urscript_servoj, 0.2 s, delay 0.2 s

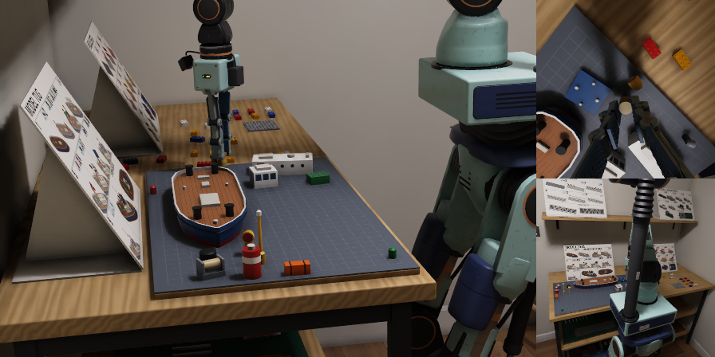R joints 14 42 -5 105 6 33 8, 496 -148 883, 0 0 -100, -51 -86 0, 18. Torso joints 416. Base. Camera 646 1596 1321, -13 -95 -28, -99 15 -4
servoj([0.2383, 0.7316, -0.0892, 1.8259, 0.1095, 0.5846, 0.1378])
rq_move(221)
set_torso([0.416])
set_base([0.000, 0.000, 0.0000])

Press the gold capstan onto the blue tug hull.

servoj([0.1209, 0.6274, -0.0833, 1.8510, 0.0846, 0.6672, 0.2020])
rq_move(255)
